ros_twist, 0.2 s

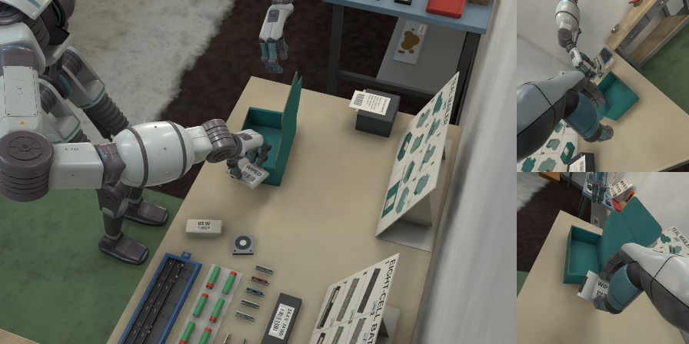R 646 -191 961, 1 -1 -100, 38 93 0, 47, tips 20 24 153, 30 89 154, 6 93 154. L 609 188 1011, 28 -14 -95, 3 99 -14, 57, tips 21 -19 154, 29 -96 155, 6 -96 155. Base. Camera 1093 -1195 2352, -23 57 -79, 94 34 -3

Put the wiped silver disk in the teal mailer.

right_twist: {linear: {x: -0.014, y: 0.147, z: 0.002}, angular: {x: 0.03, y: 0.00, z: 0.82}}
right_gripper: {position: 0.032}
right_thumb: {thumb_x: 0.000, thumb_y: 0.000, thumb_z: 0.000}
right_index: {index_x: 0.000, index_y: 0.000, index_z: 0.000}
right_middle: {middle_x: 0.000, middle_y: 0.000, middle_z: 0.000}
left_twist: {linear: {x: 0.000, y: 0.000, z: 0.000}, angular: {x: 0.00, y: 0.00, z: 0.00}}
left_gripper: {position: 0.057}
left_thumb: {thumb_x: 0.000, thumb_y: 0.000, thumb_z: 0.000}
left_index: {index_x: 0.000, index_y: 0.000, index_z: 0.000}
left_middle: {middle_x: 0.000, middle_y: 0.000, middle_z: 0.000}
cmd_vel: {linear: {x: 0.000, y: 0.000}, angular: {z: 0.00}}
